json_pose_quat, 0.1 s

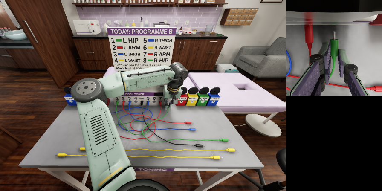R 710 -152 55, 16 0 -99, -1 -100 0, 12. Base. Head 0 39. Camera 242 0 512, 78 0 -63, 0 -100 0
{"arm": {"position": [0.710, -0.152, 0.055], "rotation": [0.000, -0.997, 0.005, -0.082], "gripper": 0.012}, "base": [0.000, 0.000, 0.000], "head": [-0.001, 0.680]}

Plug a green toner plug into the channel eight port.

{"arm": {"position": [0.713, -0.152, 0.054], "rotation": [0.000, -0.997, 0.004, -0.082], "gripper": 0.000}}
